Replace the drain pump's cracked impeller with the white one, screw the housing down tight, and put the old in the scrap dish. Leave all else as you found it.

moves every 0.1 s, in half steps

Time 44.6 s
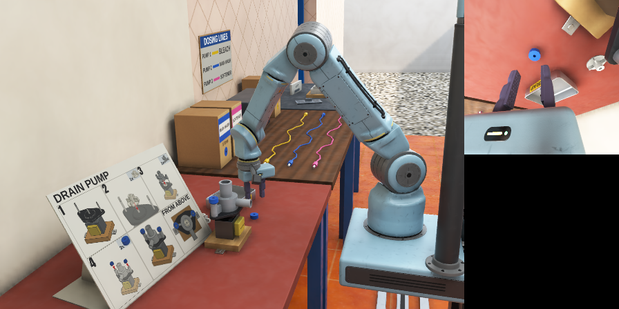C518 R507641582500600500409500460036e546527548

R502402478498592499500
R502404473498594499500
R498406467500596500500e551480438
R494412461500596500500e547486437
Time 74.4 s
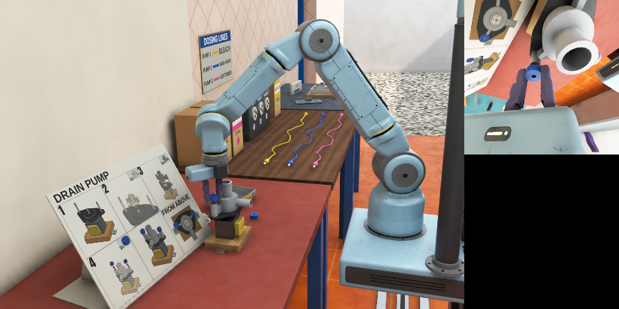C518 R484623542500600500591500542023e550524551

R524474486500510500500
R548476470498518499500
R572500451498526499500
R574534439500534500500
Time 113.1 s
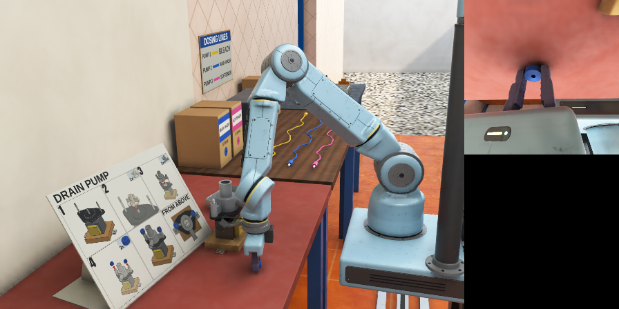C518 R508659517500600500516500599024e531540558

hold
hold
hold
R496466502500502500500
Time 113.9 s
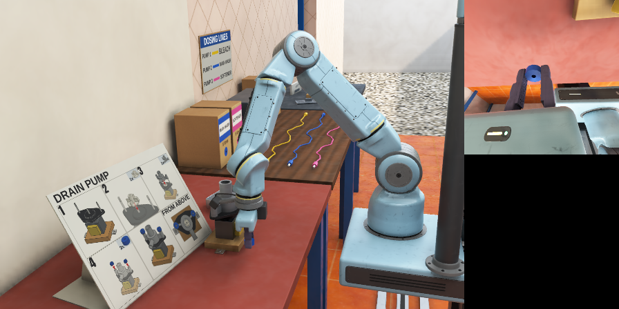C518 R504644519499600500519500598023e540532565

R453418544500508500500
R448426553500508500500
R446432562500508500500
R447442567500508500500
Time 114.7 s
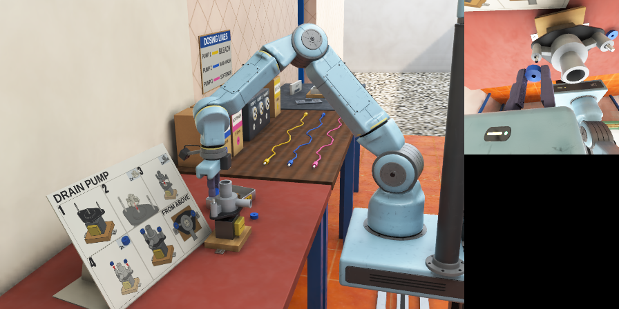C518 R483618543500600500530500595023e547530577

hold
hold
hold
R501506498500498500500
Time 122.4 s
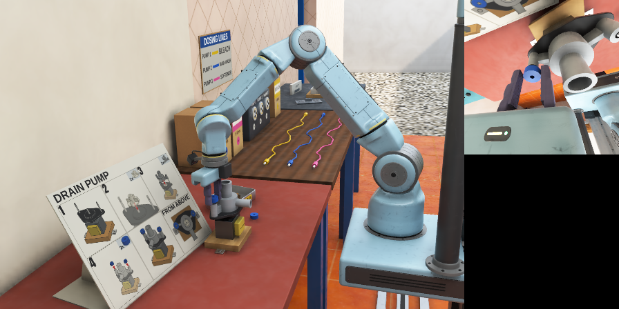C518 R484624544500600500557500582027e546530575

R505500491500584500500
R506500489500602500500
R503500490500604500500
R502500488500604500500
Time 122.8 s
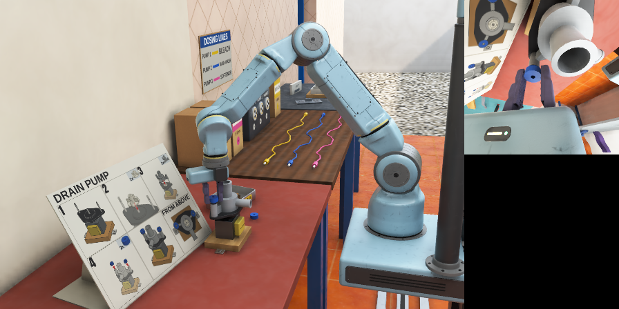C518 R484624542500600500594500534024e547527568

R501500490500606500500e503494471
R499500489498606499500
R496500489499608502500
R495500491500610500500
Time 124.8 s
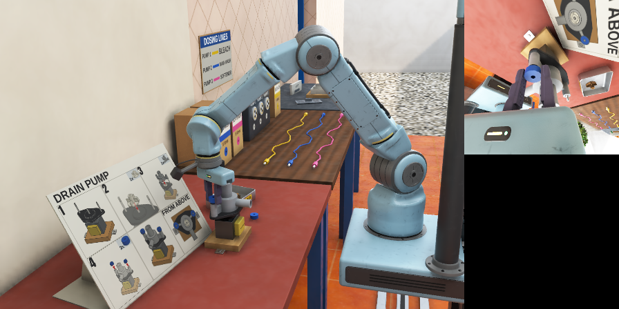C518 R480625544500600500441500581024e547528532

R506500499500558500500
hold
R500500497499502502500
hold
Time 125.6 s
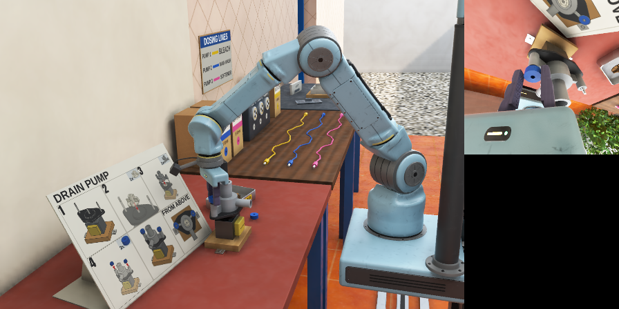C518 R480625544500600500461500592034e547528530

R489500494500408500500
R489500491500388500500
R491500490500384500500
R493500486500386500500
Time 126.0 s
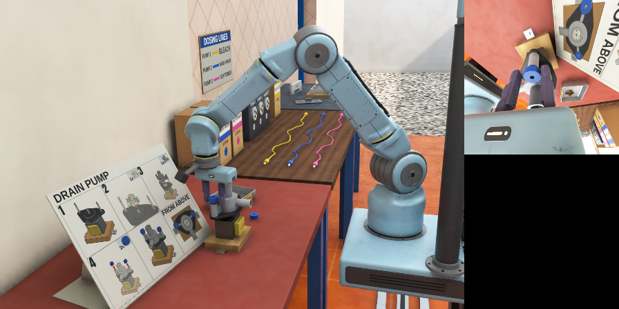C518 R478625543500600500407500538033e546528537

R497500485502386501500
R503500484502388501500
R504500485501386498500
R507500488501386498500
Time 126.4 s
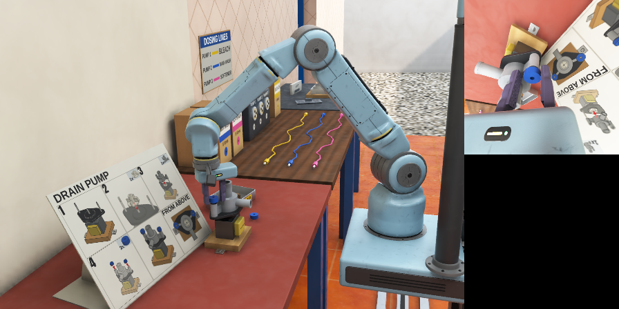C518 R478625539500600500412500453033e546527543

R510500488500386500500
R513498490500386500500
R514500493502384501500
R514502499502388501500
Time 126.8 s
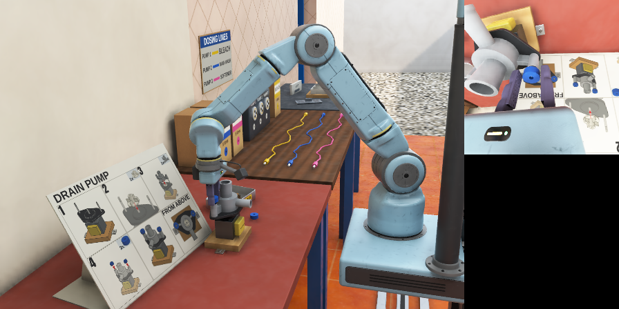C518 R481625537500600500481500402033e547526550

R514500502500388500500
R515500504500388500500
R513500506500390500500e504498539
R511500509500392500500e502500541
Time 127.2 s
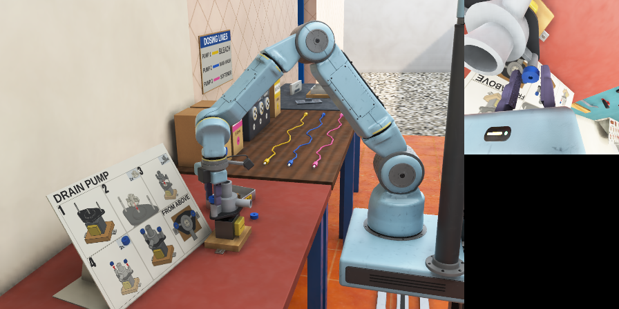C518 R484625538500600500562500422033e548525557

R508500512502392501500e502502538
R507500514502392501500
R504500514500392500500
R501502514500392500500
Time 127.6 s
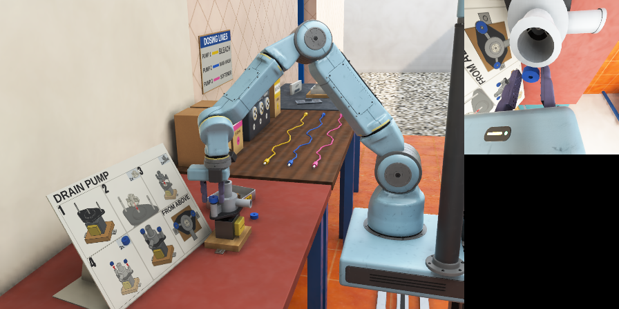C518 R486625541500600500600500493033e548526566

R498500514500394500500
R497500513501398498500
R493500512500398500500
R492500509500412500500
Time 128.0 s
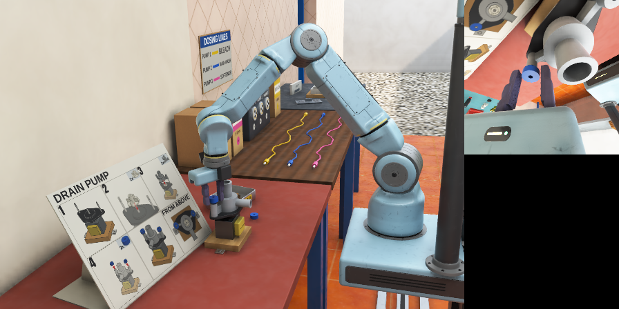C518 R485625543500600500580500560033e547529574

R495500506500454500500
R497500500500488500500
hold
hold
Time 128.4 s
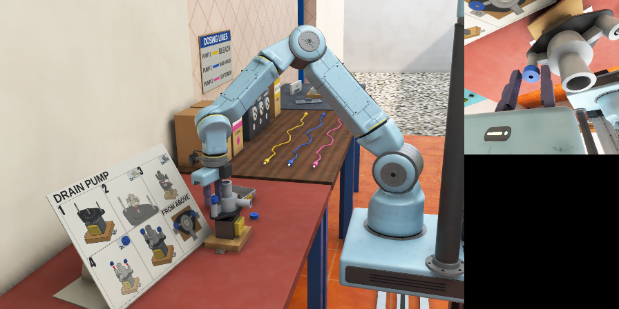C518 R484625544500600500558500581033e546530576

R498502499500500500467
R497502495500508500500
R501500493500544500500
R506500492500584500500
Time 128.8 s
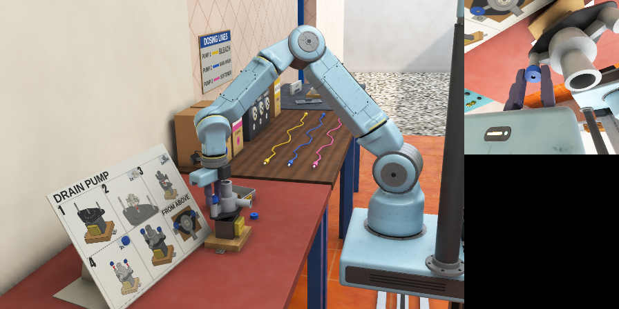C518 R484625543500600500564500577024e546530574

R506500489500602500500
R505500491500604500500
R503500490499606502500
R502500488499610502500
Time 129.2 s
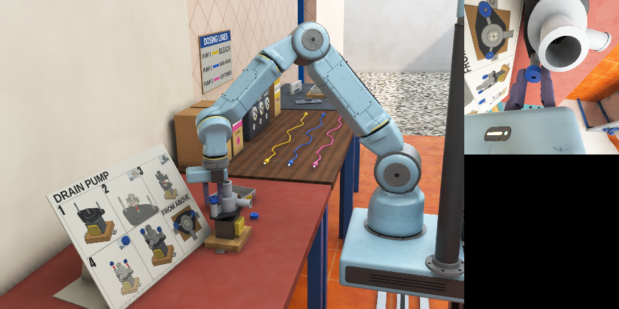C518 R484625541500600500599500511023e547527566

R499500489500610500500
R498500490500610500500
R495500491499610502500
R494500492499610502500
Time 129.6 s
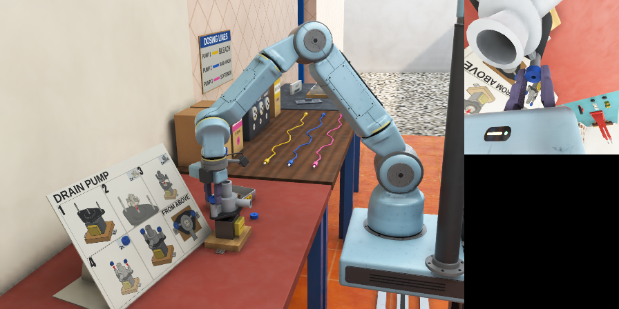C518 R484625539500600500574500433023e547526558

R492500494499612502500
R491500495498614499500
R491500498498614499500
R492500501498616499500
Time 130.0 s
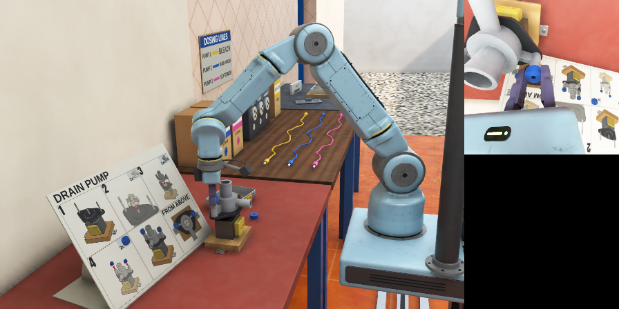C518 R481625538500600501487501401023e546526551

R493500502497616500500
R493500505497616500500
R495500506497618500500
R496500507497616500500
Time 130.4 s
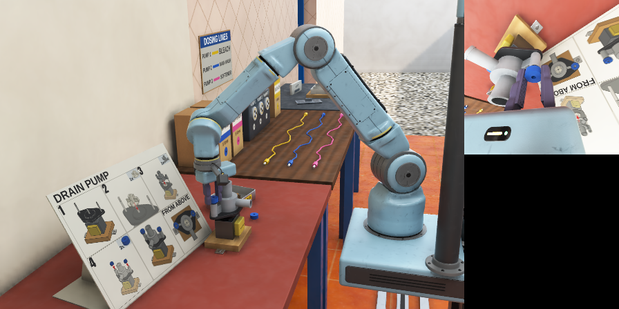C518 R479625540500600501415500448023e546527544

R498500509497616500500
R501500508497616500500
R504500508497614500500
R506500508499616502500
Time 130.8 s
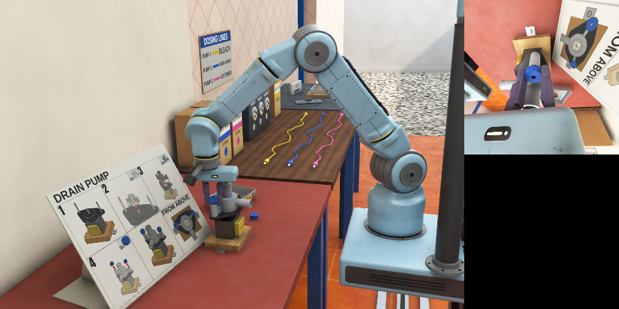C518 R479625542500600500406500533023e546527537

R508500506499616502500e506502474
R509500505499616502500
R507500504499596502500
R504500501499552502500
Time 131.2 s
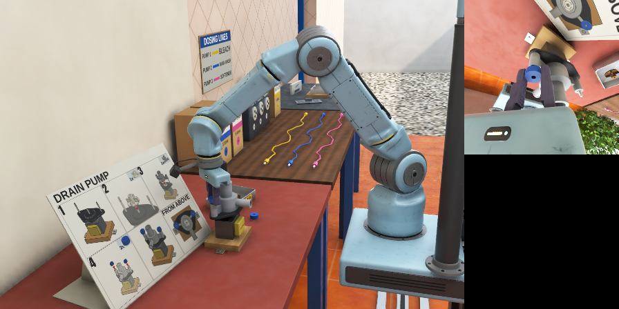C518 R481625544500600501461500592023e547528531

hold
hold
R499498502499500502510
R497498503499492502500
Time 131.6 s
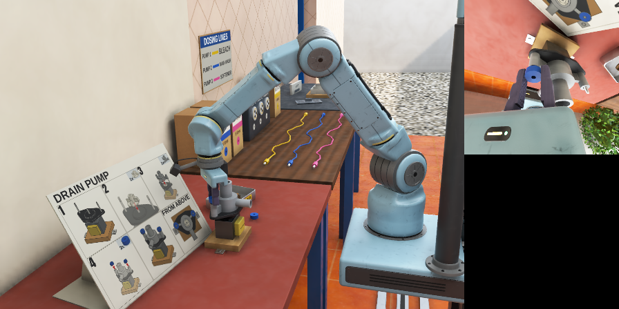C518 R481625544500600500467500595024e547528530

R493500502500450500500
R490500497500406500500
R488500490500386500500
R490500487500386500500
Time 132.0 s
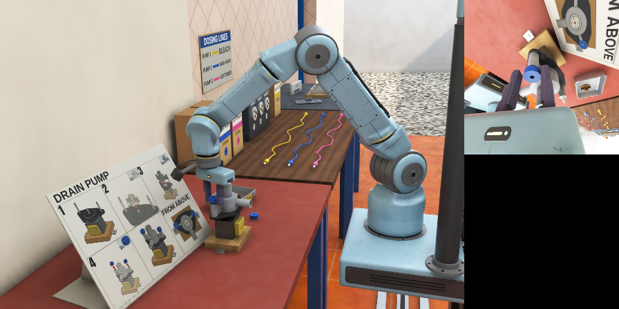C518 R479625543500600500420500560033e546528536

R493500486500384500500
R497500487500384500500
R502500486502386501500
R503500484502384501500
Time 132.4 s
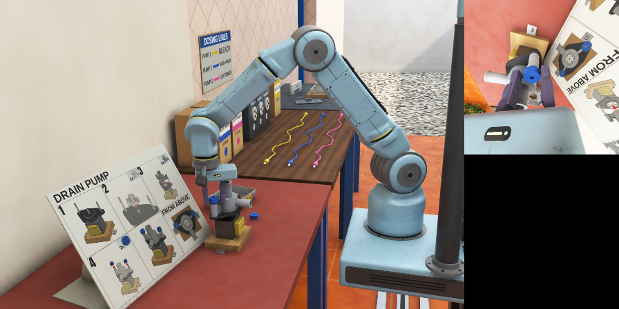C518 R478625540500600500403500476033e545527542

R506500487500384500500
R509500489501386498500
R513500490502388501500
R515500492502384501500
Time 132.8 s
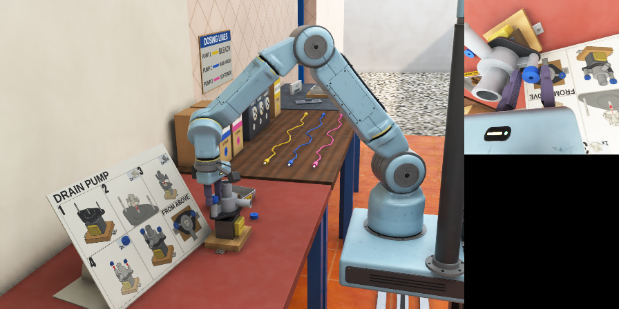C518 R480625538500600500457500410033e546526548

R514500499500384500500
R514500502501386498500
R515500504502388501500
R513500506500388500500
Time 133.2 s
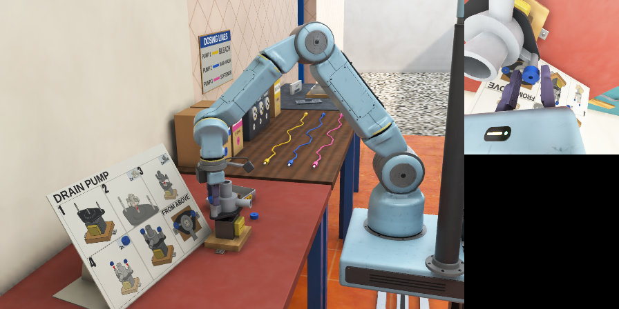C518 R483625538500600500543500410033e547526555

R512500510501390498500
R511500512500392500500
R507500511500394500500
R504502514500394500500
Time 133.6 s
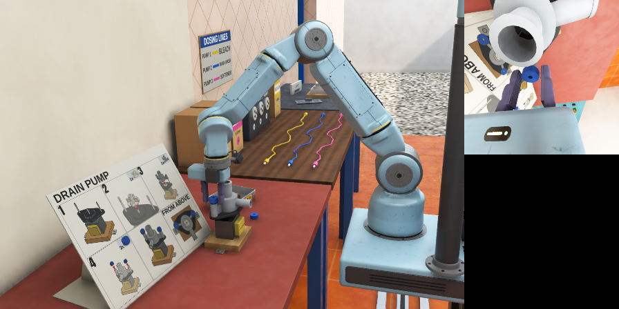C518 R485625540500600500596500472033e548526563

R501502514500396500500
R498500514500396500500
R494500513500394500500e494514545
R493500512500396500500
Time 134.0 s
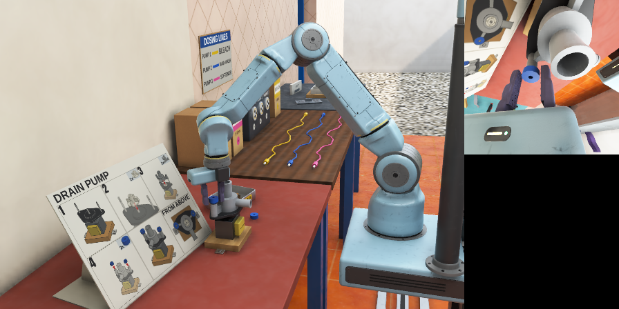C518 R485625543500600500587500550033e547528572

R494500511500408500500
R496500505500450500500
R499500502500486500500
R498500499
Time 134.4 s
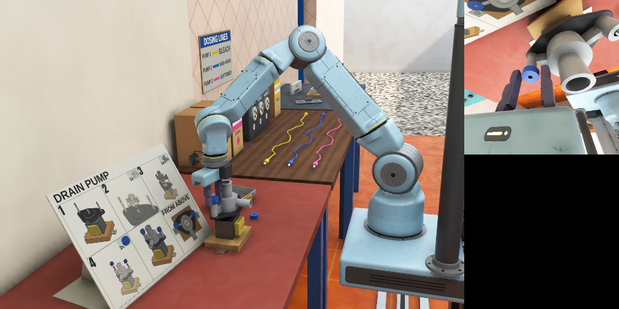C518 R484625544500600500558500581033e546530576

R498500499500500500500
R500500500
R500500500500500500467
R497500497
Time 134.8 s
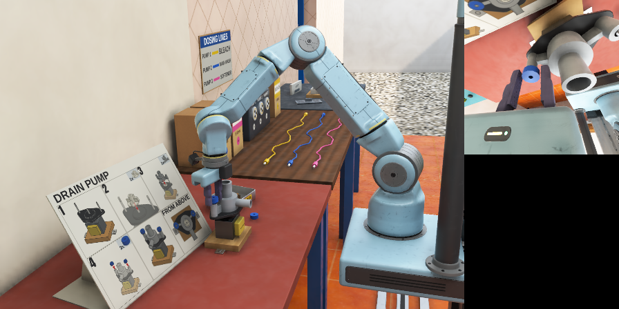C518 R484625544500600500558500582028e546530576

R498500493500514500500
R504500493500554500500
R506500492500590500500
R505500491500604500500
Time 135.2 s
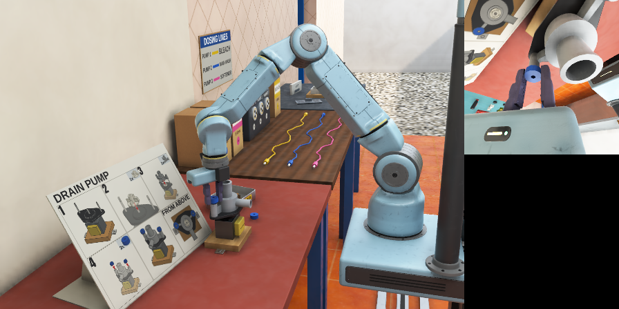C518 R484625543500600500584500555024e546529572

R503500490499606502500
R502500488499608502500
R501500490500608500500
R498500490500608500500
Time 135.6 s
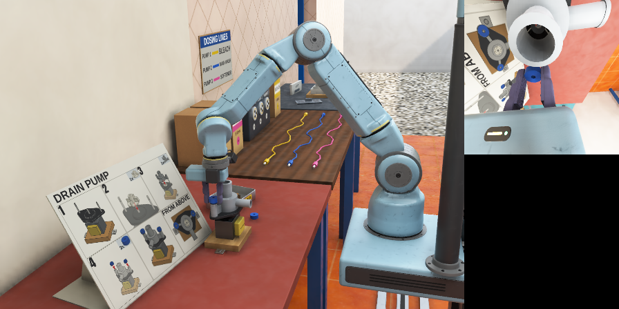C518 R484625540500600500597500476024e547527564

R496500489500610500500
R495500491500610500500
R494500492498612499500
R493500496498612499500
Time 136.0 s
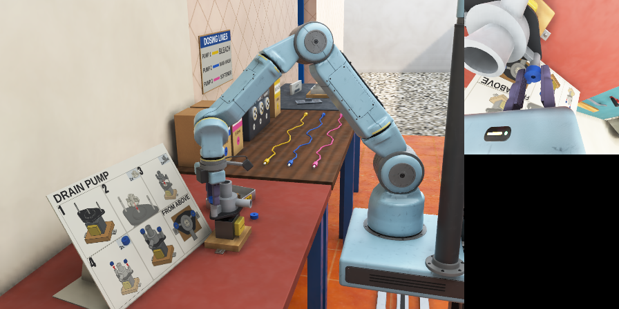C518 R482625538500600500537500407024e547526556

R491500498500614500500
R490500500500616500500
R492500501498616499500
R492500504498616499500
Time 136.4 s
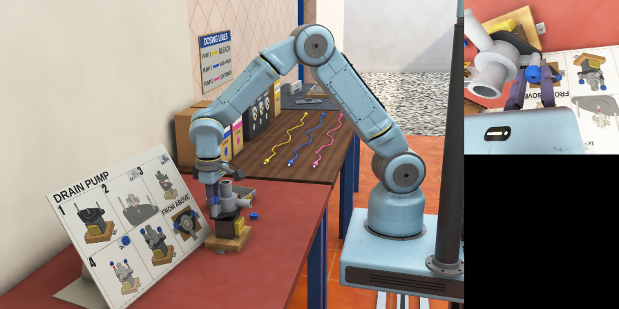C518 R480625539500600500451500413023e546526549

R493500505498616499500
R494500508500614500500
R495500509499614502500
R498500509499614502500
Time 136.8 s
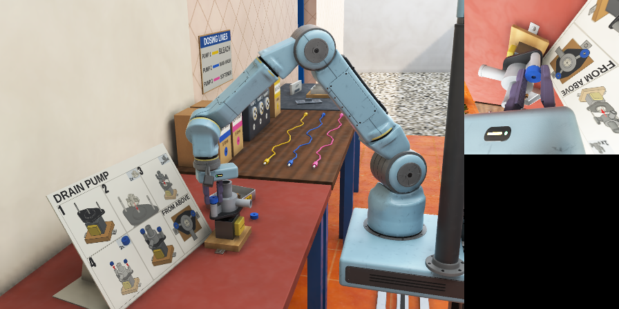C518 R479625540500600500404500471023e546527542

R501500511497618500500
R502500510497616500500
R505500509500616500500
R509500508500616500500e505502473
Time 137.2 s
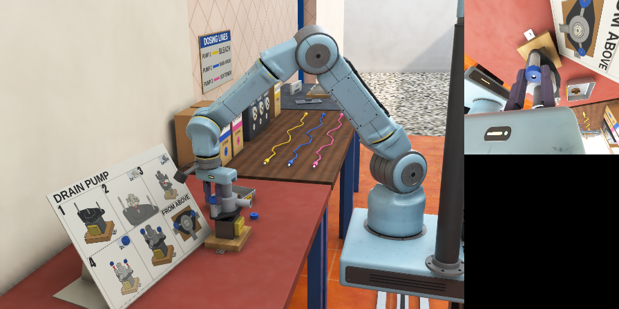C518 R479625543500600500424500565023e546528535

R511500506498616499500
R509500505498588499500
R504500501500544500500
hold
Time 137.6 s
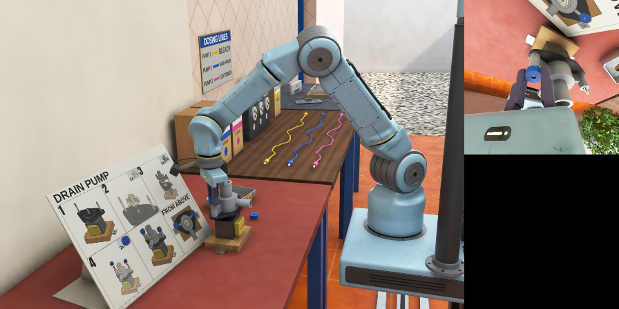C518 R481625544500600500467500594023e547528530

R501500498
hold
R500500500500498500510
R499500504
R496500505500472500500
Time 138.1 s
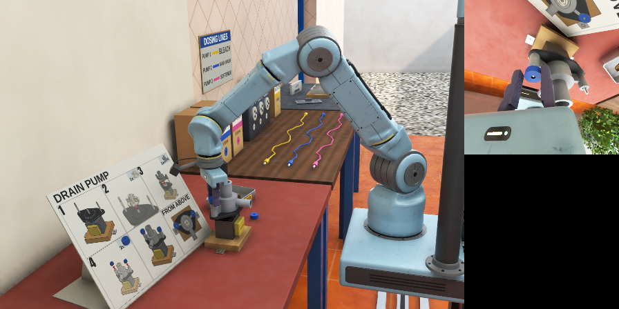C518 R480625544500600500464500593033e547528530

R491500498500426500500
R488500493500394500500
R489500488500386500500
R493500486500386500500
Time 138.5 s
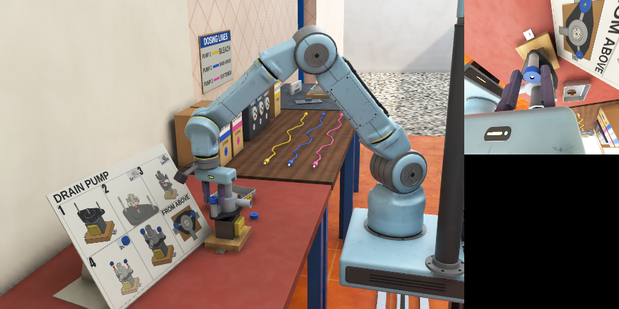C518 R478625543500600500414500551033e546528537

R496500486500382500500
R499500486500384500500
R502500486502384501500
R506498484502384501500
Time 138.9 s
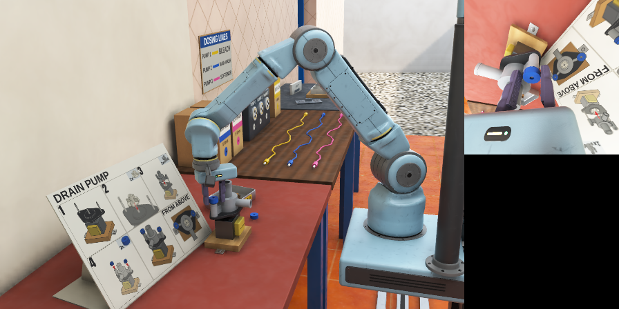C518 R478625539500600500411500454033e545527543

R509500486500384500500
R510500491501384498500
R514500493503384500500
R515500494502386501500
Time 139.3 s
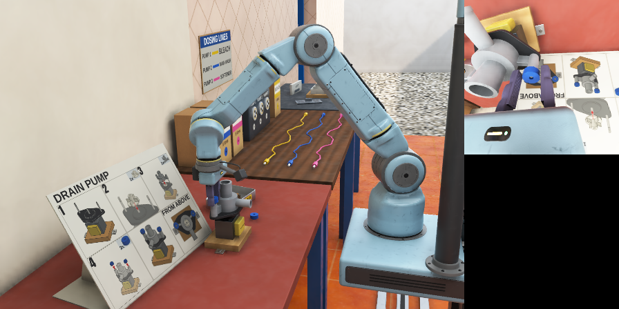C518 R481625537500600500479500402033e546526549

R516500500500384500500
R515500504500386500500
R515500504500390500500
R513500506500390500500
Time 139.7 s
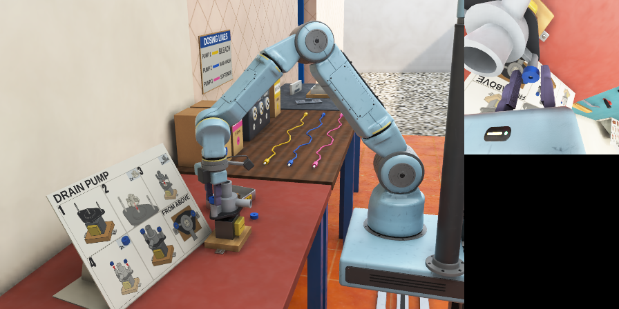C518 R484625538500600500561500421033e547526556

R509502510500388500500
R507500514502390501500
R505500512502394501500
R504500514500394500500
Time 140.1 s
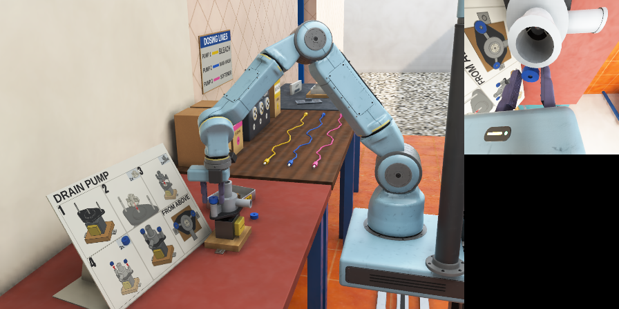C518 R486625541500600500600500492033e548526564

R500500516500396500500
R496500515500394500500
R494502511501396498500e491518542
R491502511500398500500e491518542
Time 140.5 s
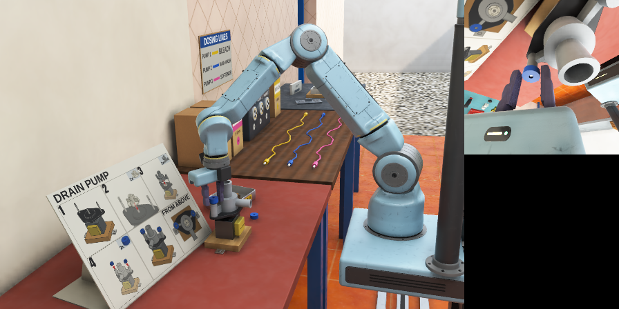C518 R485625543500600500574500567033e547529573

R495500509500428500500e494512529
R497498503500470500500
hold
hold
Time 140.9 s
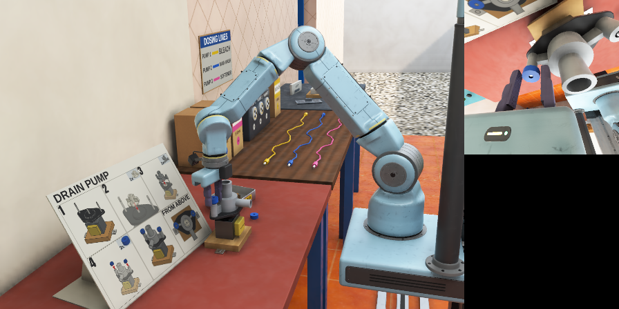C518 R484625544500600500557500582033e546531577

R498502499500502500467
R497502495500508500500
R499500492500546500500
R505500491500584500500
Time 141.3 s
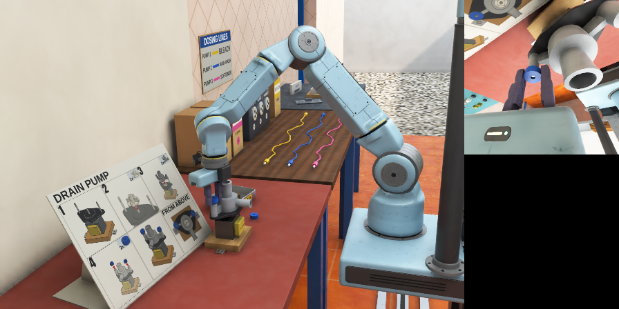C518 R484625543500600500575500566025e546530575

R506498489500602500500
R503498490500604500500
R502498488500608500500
R501498490500608500500
